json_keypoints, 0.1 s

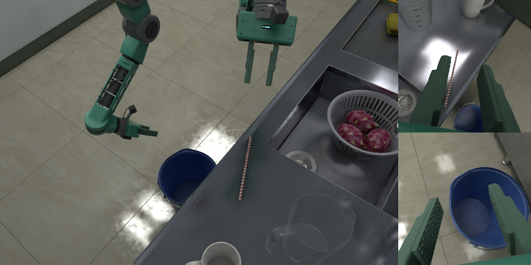R 100 -215 495, 0 75 -66, 86 34 39, 56. L 521 -14 1076, 58 -40 -71, -57 -82 0, 32. Camera 931 -283 1575, -56 18 -81, 37 93 -5
{"right": {"points": [99.5, -305.9, 573.5, 67.0, -228.2, 480.0, 132.2, -202.6, 509.5]}, "left": {"points": [450.6, 34.3, 1161.0, 505.7, -35.6, 1076.3, 535.3, 7.6, 1076.1]}}

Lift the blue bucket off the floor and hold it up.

{"right": {"points": [99.5, -305.9, 548.5, 67.0, -228.2, 455.0, 132.2, -202.6, 484.5]}, "left": {"points": [450.6, 34.4, 1135.9, 505.7, -35.6, 1051.3, 535.3, 7.6, 1051.1]}}
